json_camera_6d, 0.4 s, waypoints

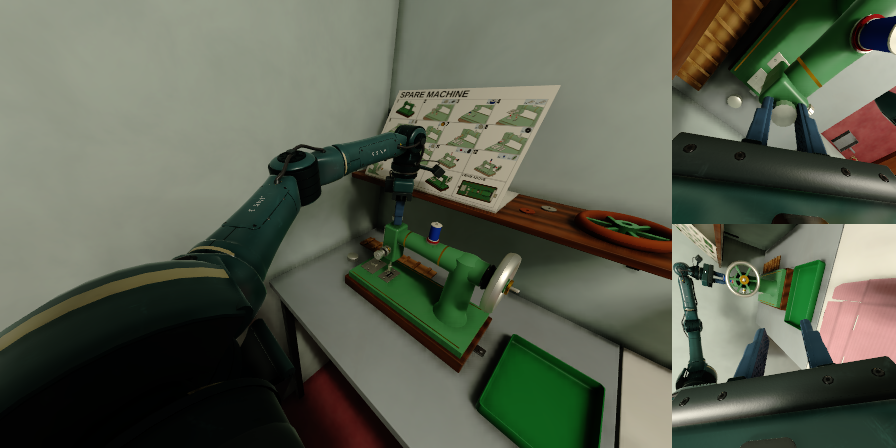R 595 313 105, -38 -10 92, 59 74 33, 39. L 175 -18 631, 0 88 47, -26 46 -85, 27. Base. Head 50 29. Camera 1357, 0 -88 -48
{"right": {"position": [0.595, 0.313, 0.105], "rotation": [0.713, -0.666, 0.220, 0.589, 0.739, 0.327], "gripper": 0.039}, "left": {"position": [0.175, -0.018, 0.631], "rotation": [0.967, 0.117, -0.227, -0.255, 0.456, -0.852], "gripper": 0.027}, "base": [0.000, 0.000, 0.000], "head": [0.865, 0.506]}

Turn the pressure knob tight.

{"right": {"position": [0.595, 0.313, 0.106], "rotation": [0.713, -0.666, 0.219, 0.589, 0.738, 0.329], "gripper": 0.039}, "left": {"position": [0.172, -0.019, 0.633], "rotation": [0.504, 0.405, -0.763, -0.864, 0.238, -0.444], "gripper": 0.021}, "base": [0.000, 0.000, 0.000], "head": [0.863, 0.506]}
